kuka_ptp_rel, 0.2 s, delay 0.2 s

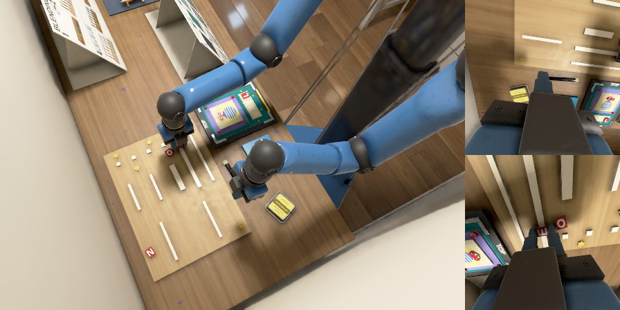R joints -10 24 72 0 -97 -81, 575 -126 26, 0 0 -100, 100 2 0, 25. L joints -12 10 113 -2 -111 9, 503 131 134, 21 -1 -98, -4 -100 0, 0. Torso joints 720. Base. Camera 686 328 1022, -23 -32 -92, -89 45 6

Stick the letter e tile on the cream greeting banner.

R: PTP_REL {A1 -0.08, A2 -1.14, A3 5.55, A4 0.00, A5 -4.39, A6 4.60}
R: GRIP(19.9)
L: PTP_REL {A1 -0.01, A2 -0.06, A3 0.13, A4 -0.01, A5 -0.04, A6 0.01}
L: GRIP(0.3)
